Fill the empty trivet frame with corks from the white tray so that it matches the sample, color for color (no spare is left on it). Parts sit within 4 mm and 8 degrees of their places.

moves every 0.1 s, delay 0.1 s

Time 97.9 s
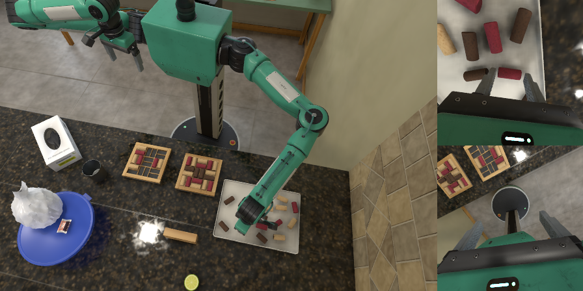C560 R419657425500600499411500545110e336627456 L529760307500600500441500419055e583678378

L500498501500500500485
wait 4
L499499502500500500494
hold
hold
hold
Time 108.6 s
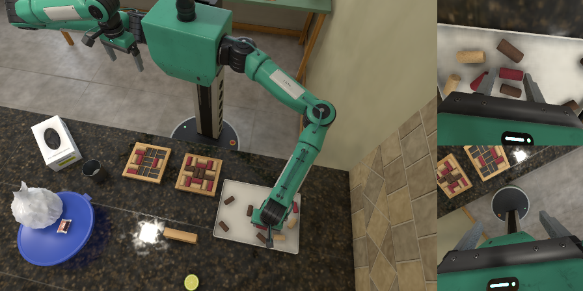C560 R419657425500600499411500545110e336627456 L547760306500600500404500529053e591678384

L499498501500500500486
L499499501
hold
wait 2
L500499502499500500494
hold
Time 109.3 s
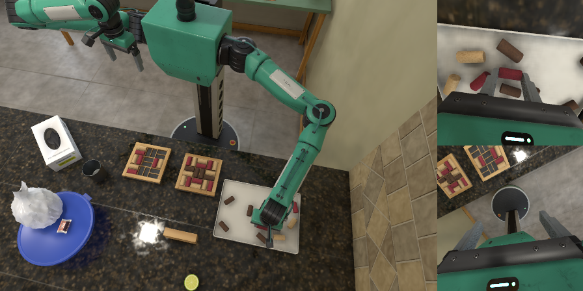C560 R419657425500600499411500545110e336627456 L547760306500600500404500529044e591678383

hold
L499499501
hold
hold
L499499501
L498499502
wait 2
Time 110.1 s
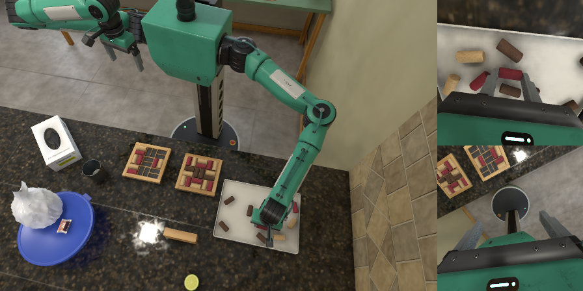C560 R419657425500600499411500545110e336627456 L546760306500600500404500529044e591678384

L499499501
hold
L499497501500500499506
L499491501
L498481502
L496471505e502490501
L488468511e502489502
